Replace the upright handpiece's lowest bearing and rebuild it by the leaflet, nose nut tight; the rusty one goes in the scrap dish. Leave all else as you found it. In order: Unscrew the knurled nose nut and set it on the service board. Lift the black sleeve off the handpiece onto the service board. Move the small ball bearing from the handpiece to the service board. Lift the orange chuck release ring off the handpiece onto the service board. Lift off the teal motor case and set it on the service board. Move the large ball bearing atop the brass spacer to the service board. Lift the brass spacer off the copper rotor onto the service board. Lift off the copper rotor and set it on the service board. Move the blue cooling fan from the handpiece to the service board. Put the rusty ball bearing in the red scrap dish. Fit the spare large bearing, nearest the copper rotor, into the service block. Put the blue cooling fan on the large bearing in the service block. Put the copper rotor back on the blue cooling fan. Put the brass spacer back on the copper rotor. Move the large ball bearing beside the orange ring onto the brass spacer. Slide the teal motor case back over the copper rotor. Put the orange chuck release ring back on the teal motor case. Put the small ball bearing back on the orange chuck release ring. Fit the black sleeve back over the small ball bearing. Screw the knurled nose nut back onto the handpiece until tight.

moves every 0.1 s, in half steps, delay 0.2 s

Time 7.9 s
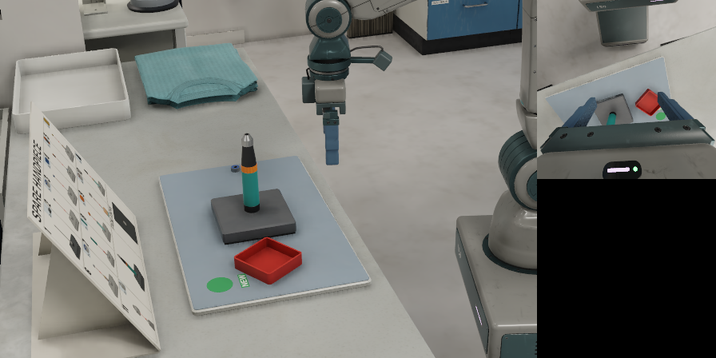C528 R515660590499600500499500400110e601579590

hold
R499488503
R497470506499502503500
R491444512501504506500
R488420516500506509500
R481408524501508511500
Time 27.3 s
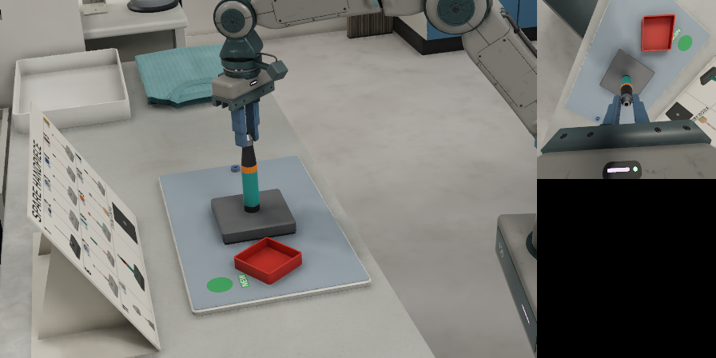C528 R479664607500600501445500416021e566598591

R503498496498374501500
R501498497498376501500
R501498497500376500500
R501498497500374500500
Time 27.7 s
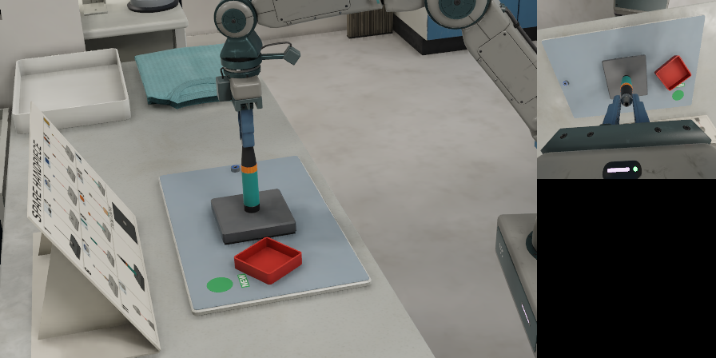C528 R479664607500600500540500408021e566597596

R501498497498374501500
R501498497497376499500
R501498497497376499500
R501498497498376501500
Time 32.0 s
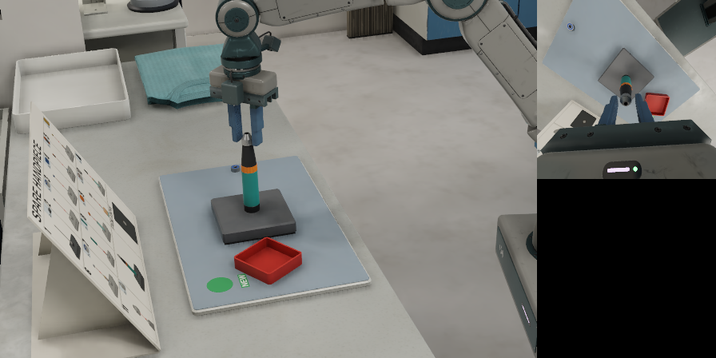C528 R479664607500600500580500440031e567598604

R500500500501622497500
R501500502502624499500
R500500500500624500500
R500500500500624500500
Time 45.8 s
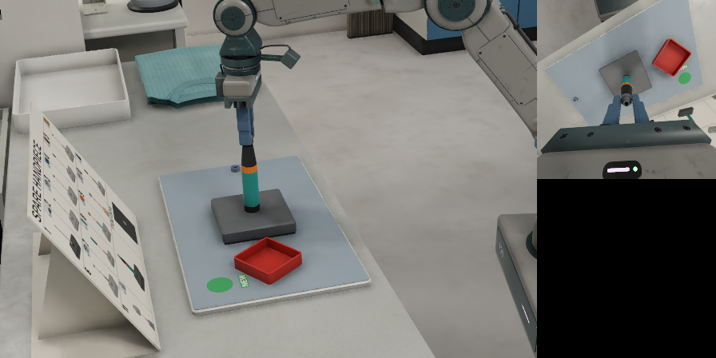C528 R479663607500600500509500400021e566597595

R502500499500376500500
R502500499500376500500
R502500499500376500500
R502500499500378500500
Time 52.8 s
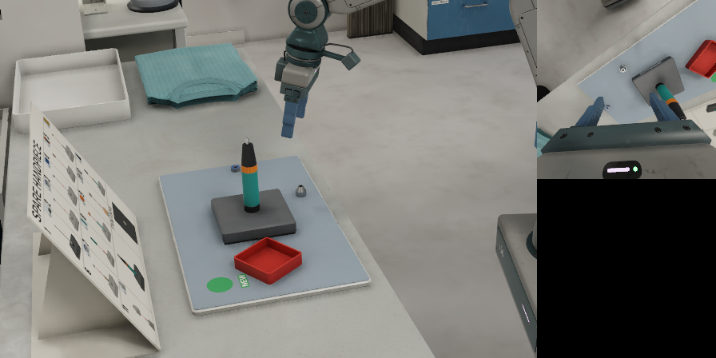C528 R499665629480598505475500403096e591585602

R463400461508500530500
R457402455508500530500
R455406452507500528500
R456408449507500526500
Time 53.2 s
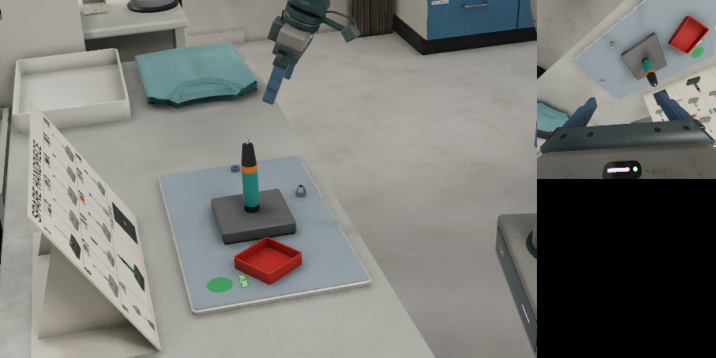C528 R492643622461592510475500403110e599582597

R457414451507500526500
R462424457506500524500
R469436465504500520500
R477456476502500512500
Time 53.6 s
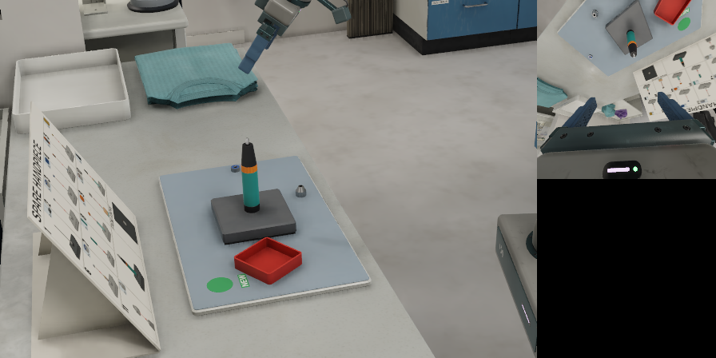C528 R483625612445582514475500403110e603581594

R485472485502500508500
R493488492
R498494497
hold
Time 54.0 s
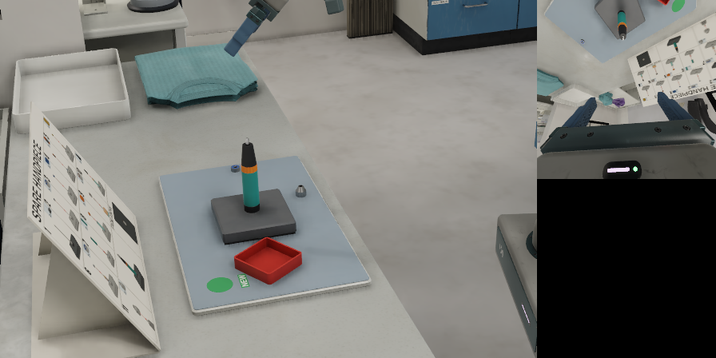C528 R479616607438577516475500403110e603581593

hold
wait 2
R500504500
R500512500e503510501
R500522500e501524502
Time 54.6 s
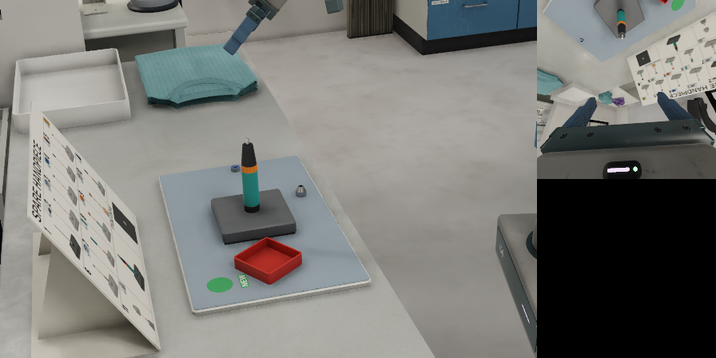C528 R479616607438577516475500403110e603581593

R500534500e501538502
R500546500e503542501
R500554500e502542499
R500548500e502542499
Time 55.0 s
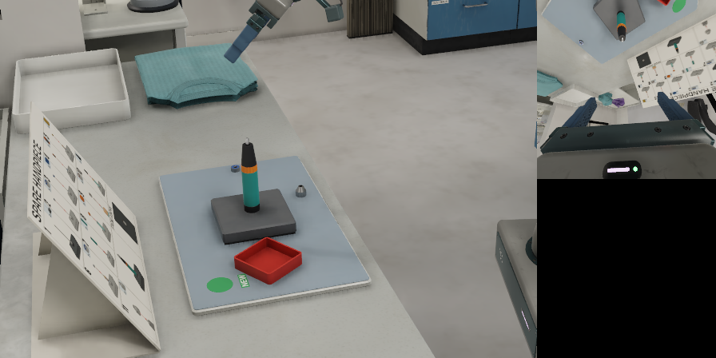C528 R479620607438577516475500403110e603585593

R500546500e502542499
R501540502e502542499
R500542500e500542500
R500540500e501542502
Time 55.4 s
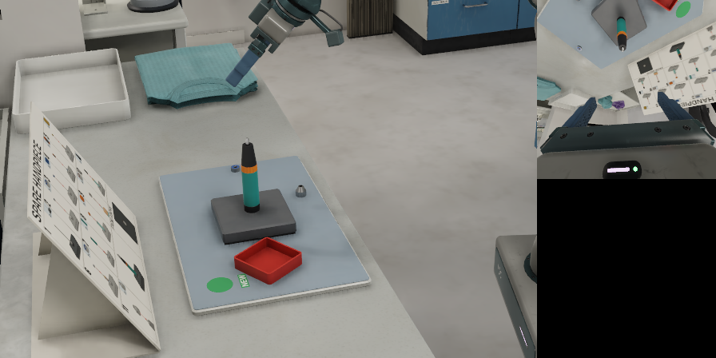C528 R479631607438577516475500403110e603594593

R500542500e501542502
R501542502e502542499
R500540500e502542499
R499540498e500542500
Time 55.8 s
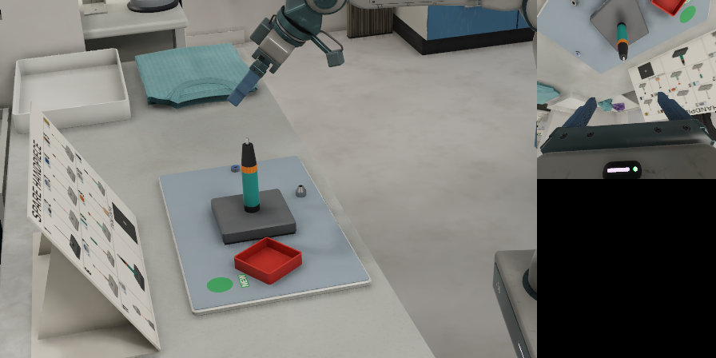C528 R479639607438577516475500403110e603602593

R500540500e500542500
R500542500e502542499
R500540500e502542499
R501542502e503542501
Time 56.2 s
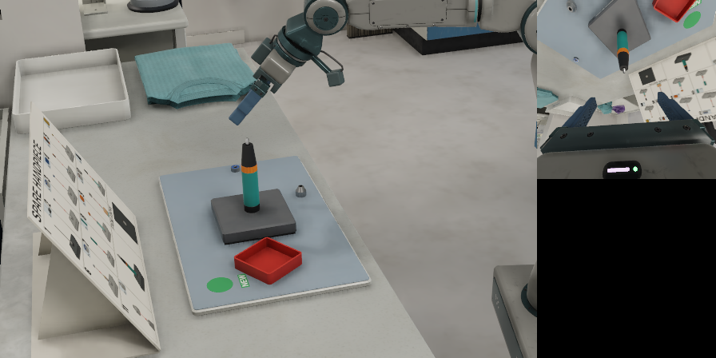C528 R479648607438577516475500403110e603611593

R500542500e501542502
R500534500e500542500
R500522500e500536500
R500510500e500520500
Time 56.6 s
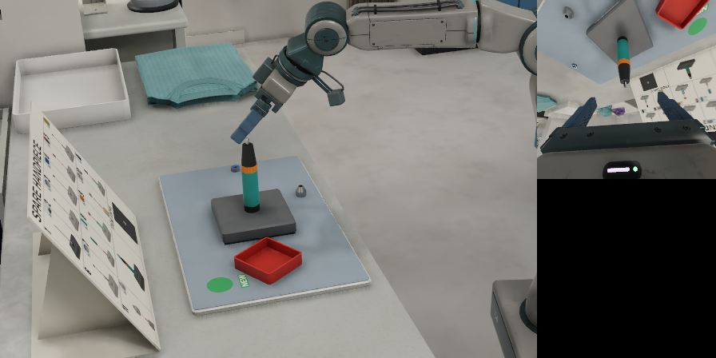C528 R479657607438577516475500403110e603620593

hold
hold
hold
hold
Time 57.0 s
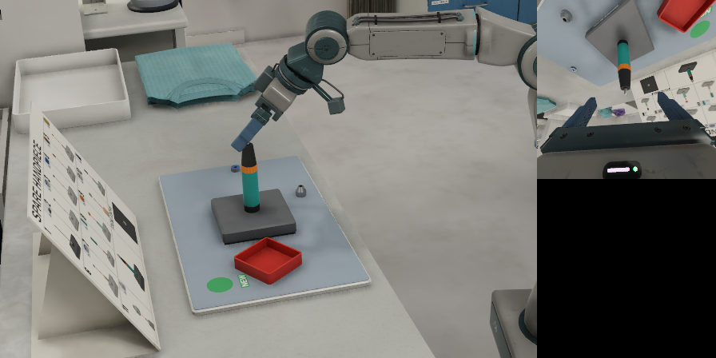C528 R479660607438577516475500403110e603624593

R498520501500500500460
R495538503500500500460
R492548502500500500460
R494546501500500500472
R498540501
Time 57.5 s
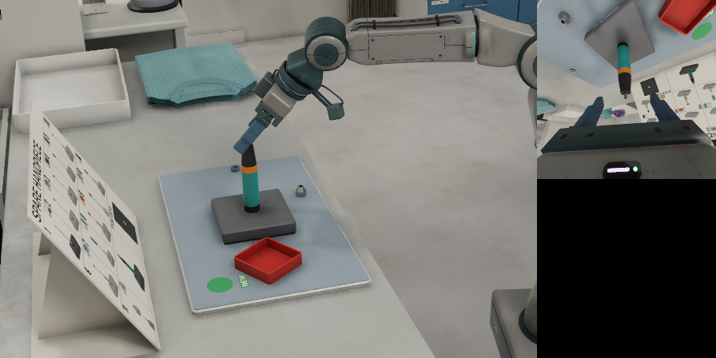C528 R478665608438577516475500403059e602625593

R501530502
hold
R500504500
hold
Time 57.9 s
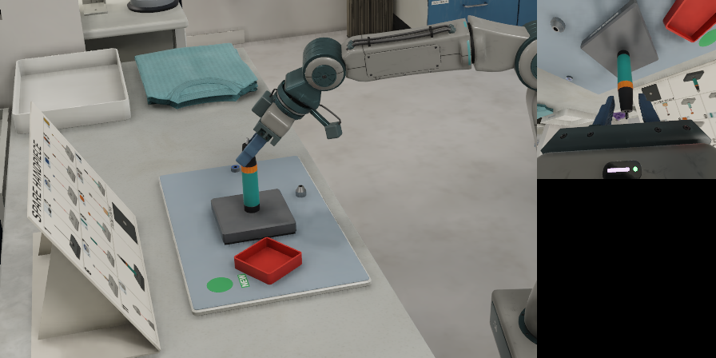C528 R478671608438577516475500403043e602625593

R500500500500500500460
R500500500500500500460
R500500500500500500463
hold
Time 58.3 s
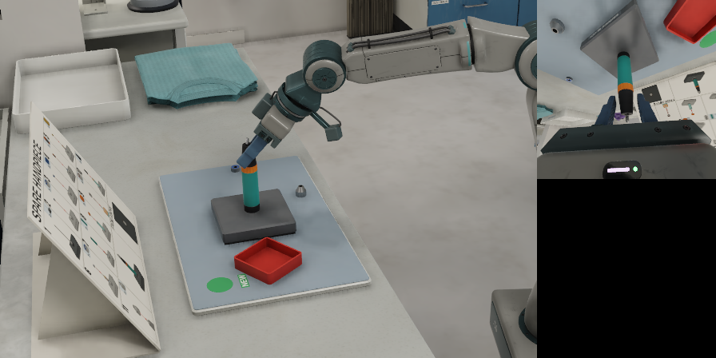C528 R478672608438577516475500403026e602625593

hold
hold
R500480500
R500458500
R500432500
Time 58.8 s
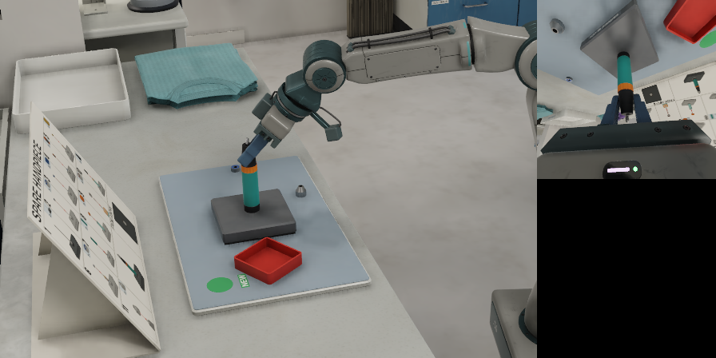C528 R478672608438577516475500403025e602625593

R497422504
R486426524
R472446548
R456482570
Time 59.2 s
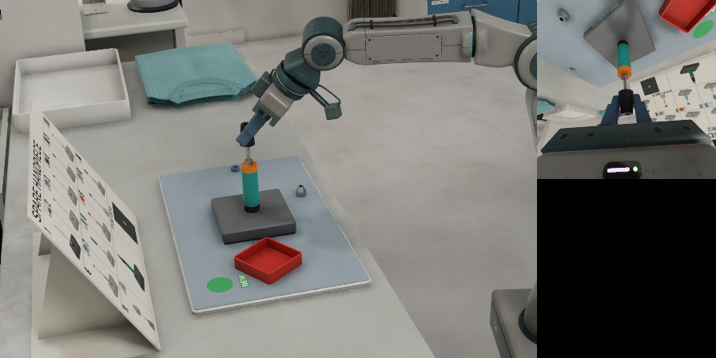C528 R478658608438577516475500403025e600625594

R451514580499500503500
R451544580
R457562572
R464576559
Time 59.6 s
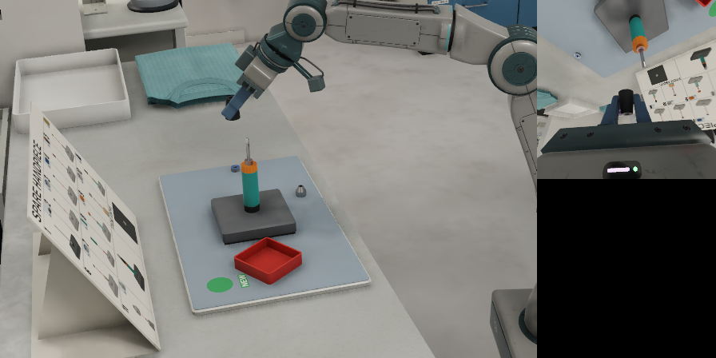C528 R469656622438577516475500403025e589629600

R470586553
R473592547
R474594544
R479596537
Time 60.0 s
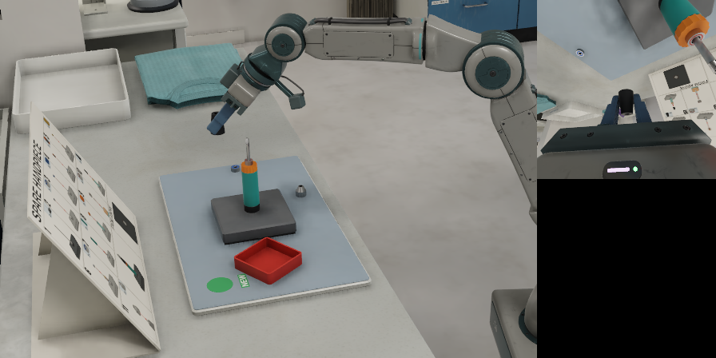C528 R462669633438577516475500403025e584632604

R484592529
R492580518
R494568510
R497550504
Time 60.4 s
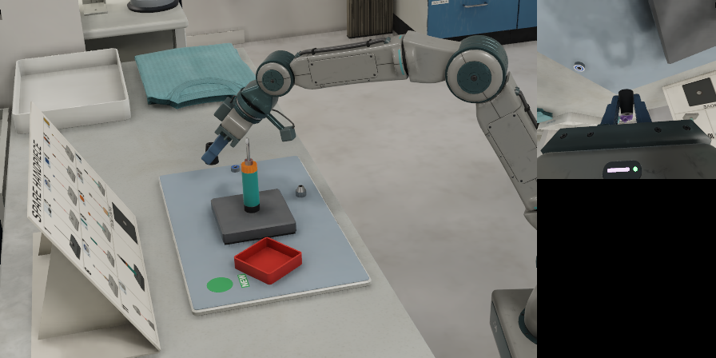C528 R457689641438576516475500403025e578635608

R498536501
R500524500
R502516499
R502508499
